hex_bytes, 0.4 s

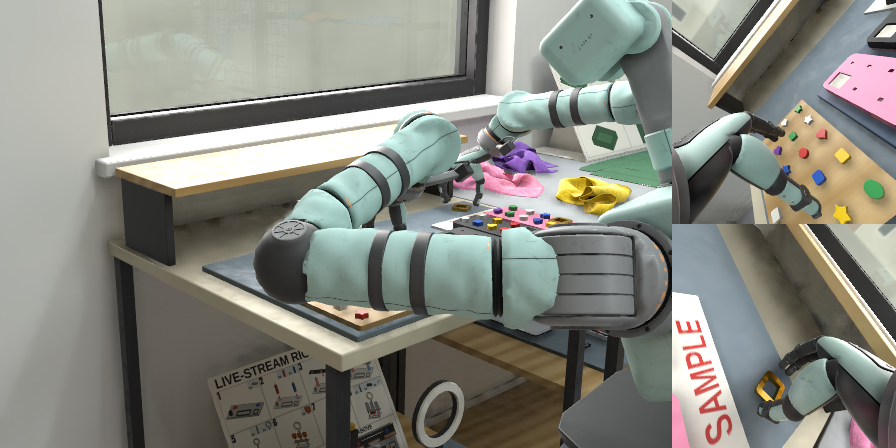R 250 446 1707, -1 100 0, -93 -1 37, 47, tips 13 10 105, 17 70 105, 3 69 106. L 65 397 1224, 0 100 0, 65 0 -76, 81, tips 13 10 103, 18 -86 105, 4 -90 105. Base. Camera 479, 0 28 96, 100 0 0

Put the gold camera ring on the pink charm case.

7F77FF8377FF7E87FF7BF8018408008007C28008007C28018067FD804800800800000800800800800800800800800800800800800
